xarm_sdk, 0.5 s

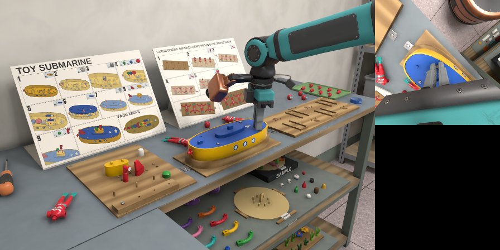R 591 -171 69, 0 1 -100, -63 78 0, 7. Base. Camera 255 755 460, 50 -78 -38, -84 -54 -1
arm.set_servo_cartesian([590.8, -170.8, 68.6, 179.7, 0.1, -141.1])
arm.set_gripper_position(57)
base.move(0.0, 0.0, 0.0)

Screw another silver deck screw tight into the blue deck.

arm.set_servo_cartesian([590.4, -171.2, 68.3, 180.0, -0.2, -209.5])
arm.set_gripper_position(2)
base.move(-0.1, 0.1, 0.0)
